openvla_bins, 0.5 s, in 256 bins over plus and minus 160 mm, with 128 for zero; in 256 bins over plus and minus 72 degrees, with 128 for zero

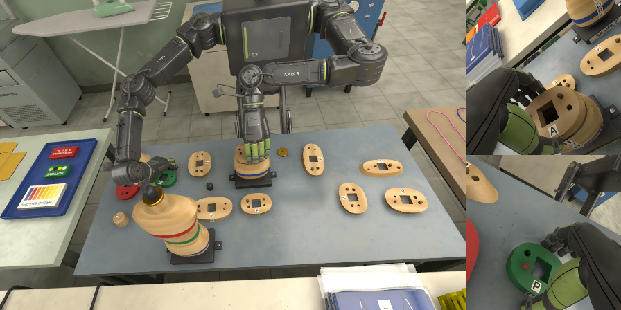R -267 85 892, 11 60 79, 30 -78 55, 82, tips 15 -1 125, 21 95 125, 4 96 125, -12 97 122, -28 98 106. L 59 -16 748, 10 62 78, 0 -78 63, 66, tips 15 -8 125, 21 -89 126, 4 -89 126, -12 -85 121, -28 -85 109. Base. Camera 738, -11 -61 -78

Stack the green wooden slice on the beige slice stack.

128 128 128 128 128 128 225 128 128 128 128 128 128 128 128 128 128 128 128 128 128 128 130 135 138 128 128 128 136 129 128 128 128 128 128 128 128 128 128 128 128 128 128 128 128 128 128
